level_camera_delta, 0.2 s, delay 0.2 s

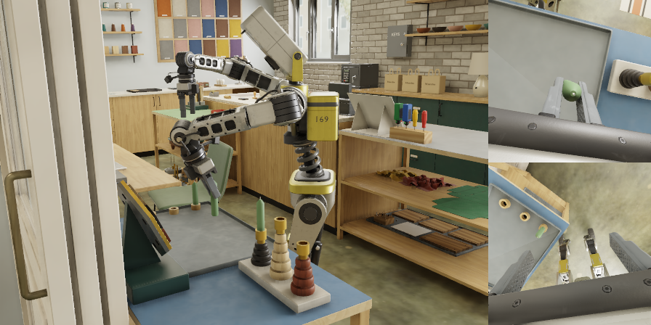R -230 235 1892, 0 100 0, 19 0 98, 110. L -101 407 1349, 37 91 21, 49 0 -87, 20. Base. Camera 1417, -1 23 97, 100 3 0

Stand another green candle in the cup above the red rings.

R500500500 L547485408500511500494 B500500500
